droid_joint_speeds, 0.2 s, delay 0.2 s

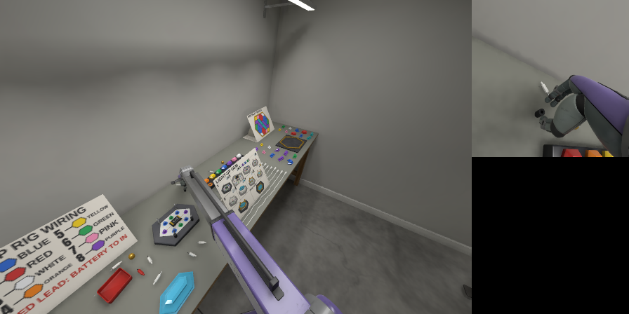R joints -21 83 309 1 -46 -1, 880 340 911, 0 1 -100, 93 37 0, 28, tips 15 26 122, 23 69 123, 6 69 123, -9 31 78, -18 32 70. Torso joints 706. Base. Camera 43 154 1703, 80 -17 -57, -21 -98 0

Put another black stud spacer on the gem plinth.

[0.00, -0.06, 0.009, -0.03, 0.04, 0.01, 0.70, 0.000, 0.000, 0.000, 0.000, 0.000, 0.000, 0.000, 0.000, 0.000, 0.000, 0.000, 0.000, 0.000, 0.000, 0.000, 0.000, 0.000, 0.000, 0.00]
